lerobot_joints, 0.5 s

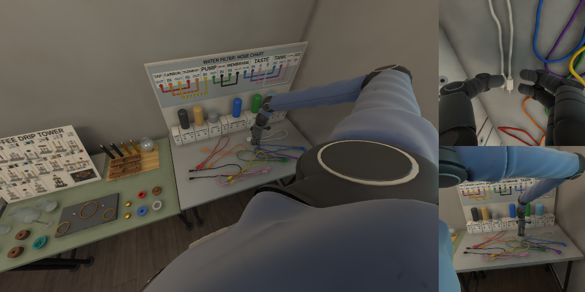R joints 62 79 -97 99 -48 -19 -39, 589 -684 39, 18 -10 -98, -79 57 -21, 25, tips 0 -25 159, 15 23 160, -15 23 160. Torso joints 877. Base. Head -34 52. Camera 117 -53 906, 51 -35 -79, -57 -82 0
{"j1.pos": 62.3, "j2.pos": 79.2, "j3.pos": -97.2, "j4.pos": 99.0, "j5.pos": -47.8, "j6.pos": -19.2, "j7.pos": -39.3, "grip.pos": 17, "thumb_x.pos": 0.0, "thumb_y.pos": -24.9, "thumb_z.pos": 158.6, "index_x.pos": 15.2, "index_y.pos": 22.9, "index_z.pos": 159.9, "middle_x.pos": -15.2, "middle_y.pos": 23.0, "middle_z.pos": 159.9, "t1.pos": 876.8, "forward.pos": 0.0, "left.pos": 0.0, "turn_left.pos": 0.0, "pan.pos": -34.4, "tilt.pos": 51.6}

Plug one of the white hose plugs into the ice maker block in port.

{"j1.pos": 61.4, "j2.pos": 78.7, "j3.pos": -97.7, "j4.pos": 98.1, "j5.pos": -45.6, "j6.pos": -18.8, "j7.pos": -43.7, "grip.pos": 17, "thumb_x.pos": 0.0, "thumb_y.pos": -25.2, "thumb_z.pos": 159.1, "index_x.pos": 15.2, "index_y.pos": 23.3, "index_z.pos": 160.1, "middle_x.pos": -15.2, "middle_y.pos": 23.3, "middle_z.pos": 160.1, "t1.pos": 876.8, "forward.pos": 0.0, "left.pos": -0.1, "turn_left.pos": 0.0, "pan.pos": -34.4, "tilt.pos": 51.6}
